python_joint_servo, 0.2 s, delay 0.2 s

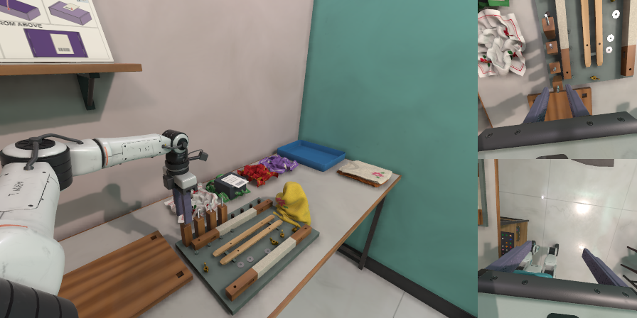R joints 135 32 -105 93 -52 98 -122, 416 -145 416, 0 0 -100, 0 -100 0, 128. L joints 118 84 -128 72 -84 81 -12, 385 632 140, 0 0 -100, 1 -100 0, 42. Torso joints 386. Base. Head 49 24. Camera 131 69 609, 60 69 -41, 75 -66 0
right.servo_j([2.355, 0.555, -1.840, 1.617, -0.911, 1.714, -2.123])
right.gripper.move(0.128)
left.servo_j([2.056, 1.462, -2.229, 1.265, -1.469, 1.417, -0.213])
left.gripper.move(0.042)
torso.move(0.386)
base.move(0.000, 0.000, 0.000)
head.move(0.849, 0.421)

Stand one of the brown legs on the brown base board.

left.servo_j([1.955, 1.438, -2.256, 1.243, -1.422, 1.299, -0.224])
